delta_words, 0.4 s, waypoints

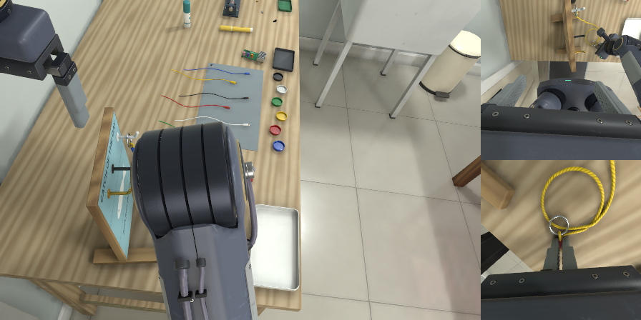R 0 776 254, -10 99 -12, 64 16 75, 4. L -211 321 271, 0 100 0, 99 0 -15, 110. Camera 1589, 9 83 55, 99 -11 0

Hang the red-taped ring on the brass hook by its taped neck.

R left 20 up 106 away 11 tipaway 13 ccw 16 tipleft 14 close 4 L right 0 tipaway 0
